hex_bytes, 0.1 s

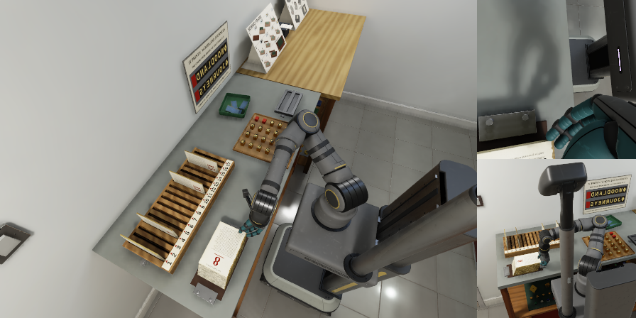R -6 803 266, -69 70 -20, 69 72 12, 23, tips 13 22 104, 17 57 105, 3 58 105. Base. Camera 887, -3 81 59, 100 4 0

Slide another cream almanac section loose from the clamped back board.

7F07F380480786479CBA8800800800800800800800800800800800800
